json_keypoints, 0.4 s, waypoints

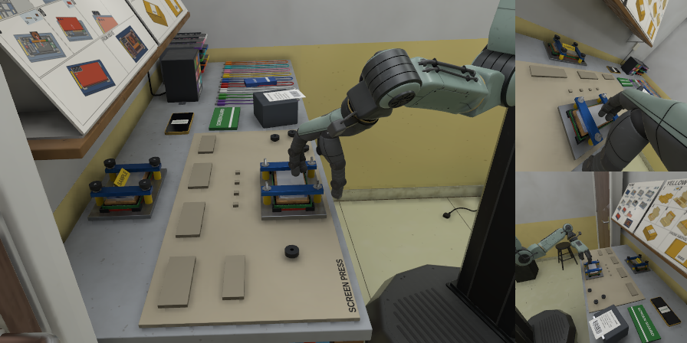R 519 -15 83, 0 -3 -100, 27 -96 2, 88, tips 19 3 149, 30 109 150, 8 112 150, -14 48 80. Base. Camera 853 602 504, -28 -82 -50, -94 34 -3
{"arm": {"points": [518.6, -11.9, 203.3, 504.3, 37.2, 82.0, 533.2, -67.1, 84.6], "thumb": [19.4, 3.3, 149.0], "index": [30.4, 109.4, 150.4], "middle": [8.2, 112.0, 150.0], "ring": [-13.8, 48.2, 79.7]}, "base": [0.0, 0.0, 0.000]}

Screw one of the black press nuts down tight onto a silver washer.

{"arm": {"points": [538.3, 9.3, 203.0, 521.9, 41.2, 82.2, 557.4, -27.3, 83.9], "thumb": [19.4, 20.4, 148.9], "index": [30.4, 93.2, 150.3], "middle": [8.2, 94.1, 150.0], "ring": [-13.8, 48.2, 79.8]}, "base": [0.0, 0.0, 0.001]}
